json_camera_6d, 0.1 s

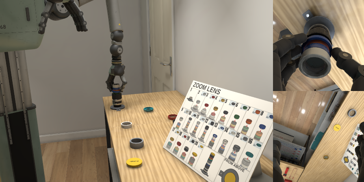R -254 -217 978, 4 97 24, 77 -19 61, 126, tips 0 -75 145, 23 74 147, 0 74 147, -23 74 147. L -116 -13 1702, 0 97 26, 88 12 -47, 50, tips 0 31 145, 23 -27 146, 0 -36 147, -23 -30 147. Base. Camera 1363, -5 -97 -24
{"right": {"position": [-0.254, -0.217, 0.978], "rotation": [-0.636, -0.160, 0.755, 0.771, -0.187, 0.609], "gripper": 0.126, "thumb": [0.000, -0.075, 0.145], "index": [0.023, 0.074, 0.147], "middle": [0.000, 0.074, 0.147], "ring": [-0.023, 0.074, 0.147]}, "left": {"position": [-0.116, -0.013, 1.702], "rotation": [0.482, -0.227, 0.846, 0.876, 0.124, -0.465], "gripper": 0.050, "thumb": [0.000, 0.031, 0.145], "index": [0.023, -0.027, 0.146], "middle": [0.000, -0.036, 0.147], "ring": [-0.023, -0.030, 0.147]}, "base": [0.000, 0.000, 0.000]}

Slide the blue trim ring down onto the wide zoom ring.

{"right": {"position": [-0.255, -0.217, 0.978], "rotation": [-0.636, -0.159, 0.755, 0.771, -0.187, 0.609], "gripper": 0.126, "thumb": [0.000, -0.075, 0.145], "index": [0.023, 0.074, 0.147], "middle": [0.000, 0.074, 0.147], "ring": [-0.023, 0.074, 0.147]}, "left": {"position": [-0.116, -0.005, 1.705], "rotation": [0.482, -0.230, 0.846, 0.876, 0.123, -0.466], "gripper": 0.035, "thumb": [0.000, 0.028, 0.145], "index": [0.023, -0.027, 0.147], "middle": [0.000, -0.033, 0.147], "ring": [-0.023, -0.029, 0.147]}, "base": [0.000, 0.000, 0.000]}
